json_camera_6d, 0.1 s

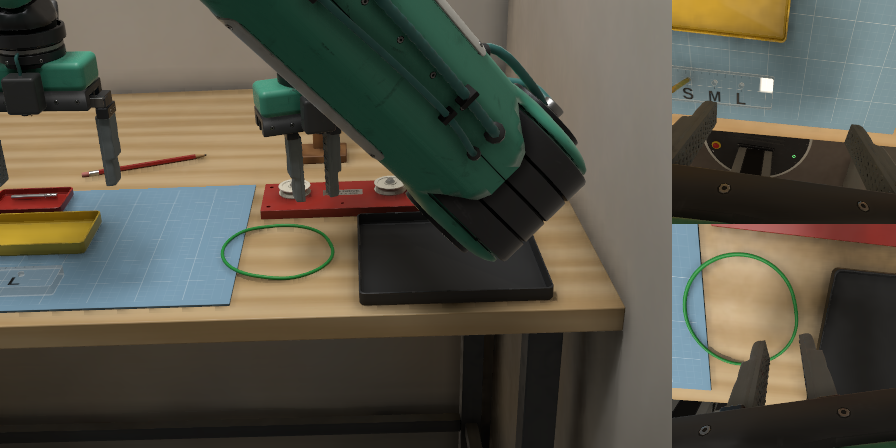R -23 -41 978, 5 89 44, 96 -16 22, 26. L -289 -53 920, 4 90 44, 100 0 -9, 110. Camera 476, -4 -90 -44
{"right": {"position": [-0.023, -0.041, 0.978], "rotation": [-0.265, -0.417, 0.869, 0.963, -0.162, 0.216], "gripper": 0.026}, "left": {"position": [-0.289, -0.053, 0.920], "rotation": [0.082, -0.444, 0.892, 0.996, 0.001, -0.091], "gripper": 0.110}}

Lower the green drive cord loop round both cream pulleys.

{"right": {"position": [-0.014, -0.020, 0.996], "rotation": [-0.257, -0.418, 0.872, 0.965, -0.157, 0.209], "gripper": 0.026}, "left": {"position": [-0.289, -0.053, 0.920], "rotation": [0.082, -0.445, 0.892, 0.996, 0.000, -0.092], "gripper": 0.110}}
